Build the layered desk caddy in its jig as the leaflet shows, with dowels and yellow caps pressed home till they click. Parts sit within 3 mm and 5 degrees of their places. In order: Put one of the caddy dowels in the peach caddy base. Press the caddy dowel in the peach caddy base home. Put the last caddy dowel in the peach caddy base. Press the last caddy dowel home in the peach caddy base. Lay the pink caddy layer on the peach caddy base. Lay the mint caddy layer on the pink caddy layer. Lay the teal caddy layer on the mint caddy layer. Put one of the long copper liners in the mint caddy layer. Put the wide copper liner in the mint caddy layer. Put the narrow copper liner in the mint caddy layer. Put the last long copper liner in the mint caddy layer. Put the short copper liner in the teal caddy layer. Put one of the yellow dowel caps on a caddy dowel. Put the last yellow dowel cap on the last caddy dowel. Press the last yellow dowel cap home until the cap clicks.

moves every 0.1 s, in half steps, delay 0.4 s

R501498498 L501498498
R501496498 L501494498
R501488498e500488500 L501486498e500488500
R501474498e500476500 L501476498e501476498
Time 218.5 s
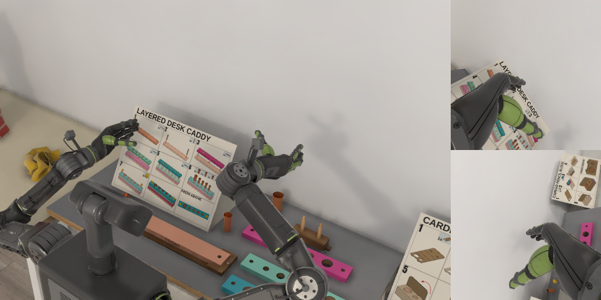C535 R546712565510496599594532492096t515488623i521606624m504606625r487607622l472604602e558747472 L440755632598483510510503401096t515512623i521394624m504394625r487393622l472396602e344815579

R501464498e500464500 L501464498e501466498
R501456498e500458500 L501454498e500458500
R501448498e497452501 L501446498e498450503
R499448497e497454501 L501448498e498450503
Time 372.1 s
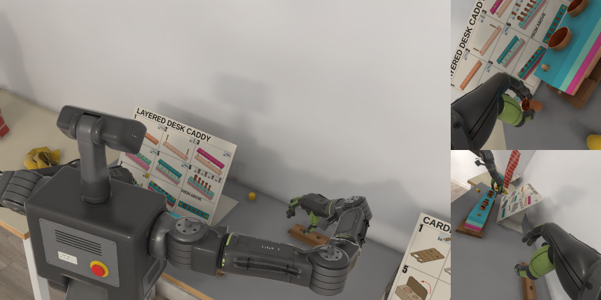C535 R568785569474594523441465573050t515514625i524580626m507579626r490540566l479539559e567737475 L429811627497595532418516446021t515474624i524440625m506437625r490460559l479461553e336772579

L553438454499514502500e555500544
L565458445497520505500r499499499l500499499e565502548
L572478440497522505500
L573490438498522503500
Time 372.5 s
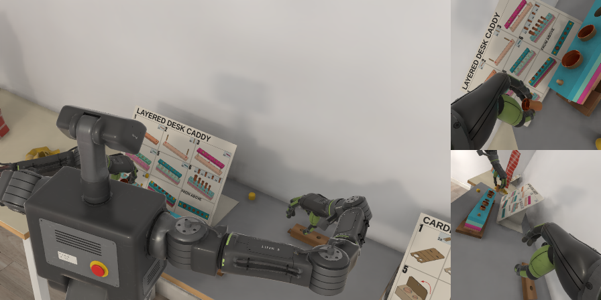C535 R567785569474594523441465573050t515514625i524580626m507579626r490540566l479539559e567737475 L434794623498595532416516448021t515474624i524440625m506437625r490458557l478459552e341770586

L574496436498520503500
L574496436499518502500
L572498440499516502500
L570500440499514502500
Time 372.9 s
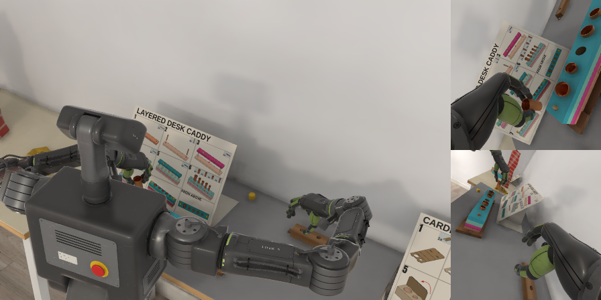C535 R568785569474594523441465573050t515514625i524580626m507579626r490540566l479539559e567737475 L448788612499595531409512460021t515474624i524440625m506437625r490458556l478458551e357772594

L561502447499514502500
L553506454499514502500
L541510463499514502500
L530512471499514502500
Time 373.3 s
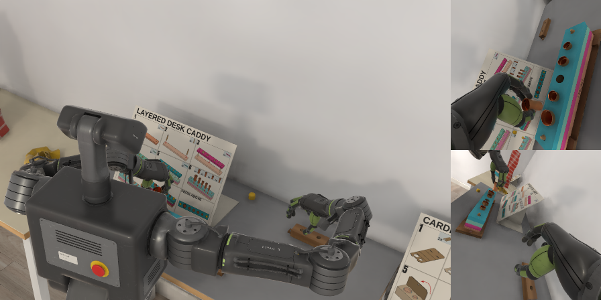C535 R568785569474594523441465573050t515514625i524580626m507579626r490540566l479539559e567737475 L465788598501595530405510472021t515474624i524440625m506437625r490458556l478458551e377776599

L516514484
L506514494
L499510497
hold
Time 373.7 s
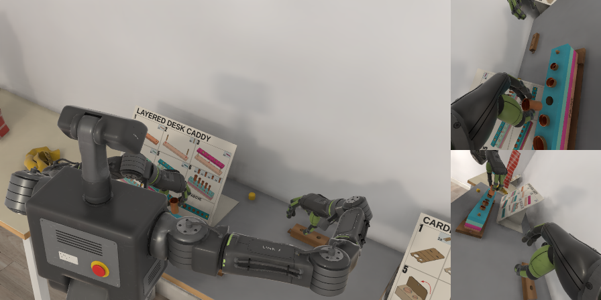C535 R568785569474594523441465573050t515514625i524580626m507579626r490540566l479539559e567737475 L476790589502596530402508482021t515474624i524440625m506437625r490458556l478458551e388777598

L497498498
hold
hold
hold
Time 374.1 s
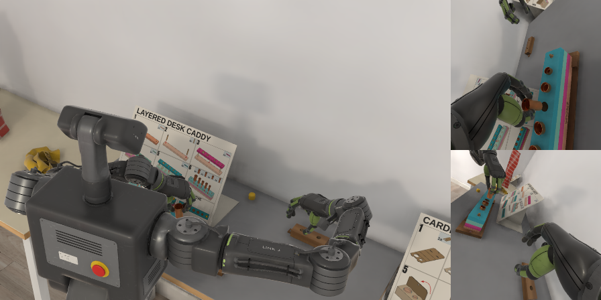C535 R568785569474594523441465573050t515514625i524580626m507579626r490540566l479539559e567737475 L478793588503596529402508484021t515474624i524440625m506437625r490458556l478458551e388779598

L500502500495500504500
L500504500492500507500
L501506503492500507500
L499508502493500505500
L498508499495500504500
L498508499
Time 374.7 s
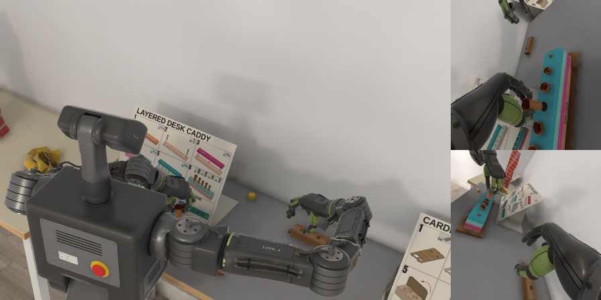C535 R568785569474594523441465573050t515514625i524580626m507579626r490540566l479539559e567737475 L478794588500597526401504484021t515474624i524440625m506437625r490458556l478458551e389778598

L498510499
L497510498
L497510498
L497508501
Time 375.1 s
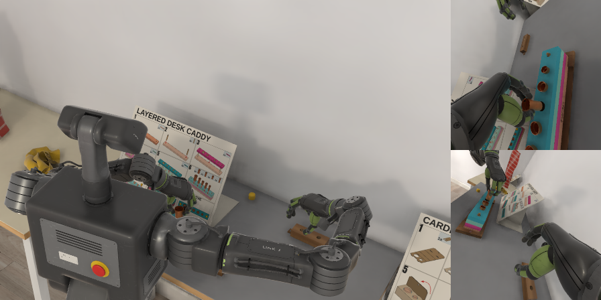C535 R568785569474594523441465573050t515514625i524580626m507579626r490540566l479539559e567737475 L478796588497597523401501484021t515474624i524440625m506437625r490458556l478458551e390778598

L497504501
hold
hold
L498504499
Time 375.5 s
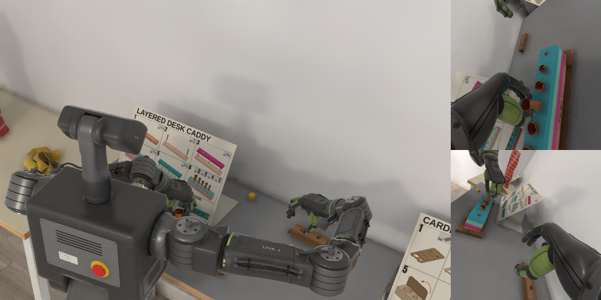C535 R568785569474594523441465573050t515514625i524580626m507579626r490540566l479539559e567737475 L478798588497597523401501484021t515474624i524440625m506437625r490458556l478458551e389780597

L498512499
L497518498501500498500t500488497r500499500
L497520498
L497516498
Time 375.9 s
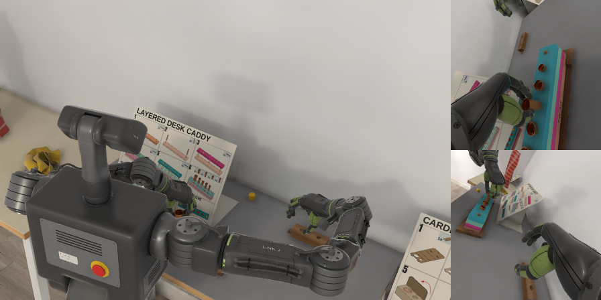C535 R568785569474594523441465573050t515514625i524580626m507579626r490540566l479539559e567737475 L478799588497597523401501484021t515474624i524440625m506437625r490458556l478458551e389780597

L498510499
L498506499
hold
hold
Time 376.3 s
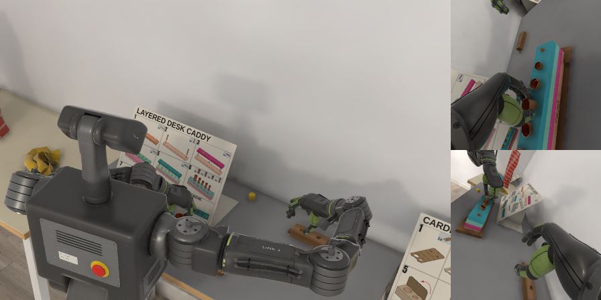C535 R568785569474594523441465573050t515514625i524580626m507579626r490540566l479539559e567737475 L478804588498597523401501484021t515474624i524440625m506437625r490457556l478458551e387782595

Lt500494499i499503499m500503499
L498498499t501500500i500501500m500501500
Lt500502500i500498500m500498500
Lt500504500i500495500m500495500
Lt500509500i501484500m500487500r500501502l500501501
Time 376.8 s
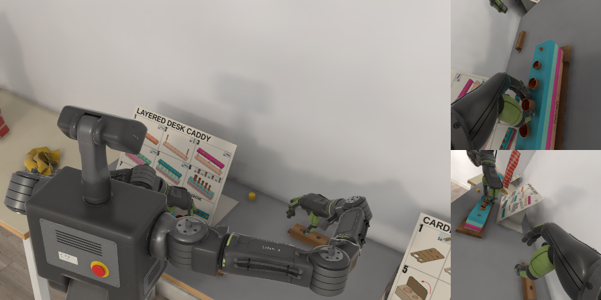C535 R568785569474594523441465573050t515514625i524580626m507579626r490540566l479539559e567737475 L478805588498597523401501484021t515475624i524440625m506437625r490457556l478458551e387783595

L497494498t500514500i500482500m500484500r500500504l501503503
L497482498t500508500i500478499r500501504l501502505
L493468501i499489500r500501503
L473462503i500498500r500503504l500500502
